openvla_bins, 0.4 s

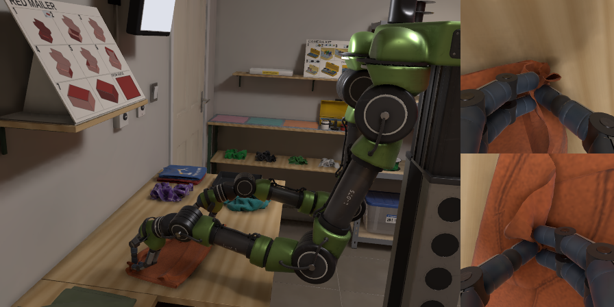R -122 251 1470, -49 78 38, 87 40 29, 0, tips 0 -8 144, 12 5 146, -12 5 146. L -273 317 1233, -49 78 38, -68 -62 39, 0, tips 0 6 145, 12 -7 145, -12 -7 146. Base. Camera 678, 4 -96 -27

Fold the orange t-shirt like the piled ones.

136 130 126 119 134 104 56 128 118 129 128 137 129 128 138 130 133 130 125 120 134 105 57 128 140 130 128 119 129 128 119 129 128 128 128
